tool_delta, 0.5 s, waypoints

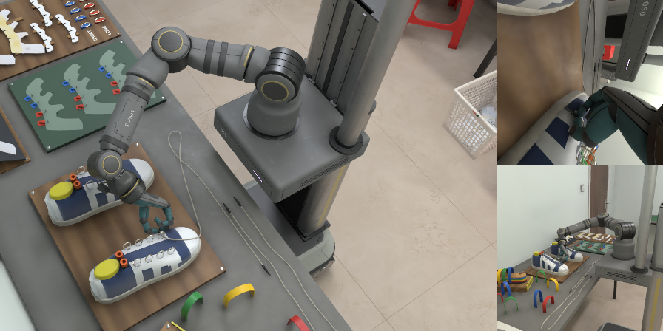R -96 1240 613, 18 67 -72, 87 24 43, 0, tips 15 31 91, 16 47 91, 5 36 62. Base. Camera 2103, 8 83 55, 100 -9 0

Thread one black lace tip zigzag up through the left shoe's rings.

R497499498501506496500t501502498i501497499m500500497 B500500500
